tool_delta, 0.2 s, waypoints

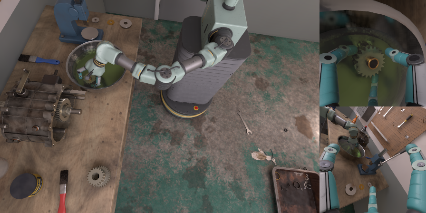R 9 495 983, -65 7 -76, -75 -21 62, 142, tips 0 -82 147, 71 41 147, -71 41 147. L -305 803 485, -54 84 -10, -83 -54 -15, 72, tips 0 38 147, 42 -22 147, -41 -22 147. Camera 839, 9 92 38, 99 -10 0

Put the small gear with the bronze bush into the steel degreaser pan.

R500500500 L500499500500500500518t500514500i504495500m495495500
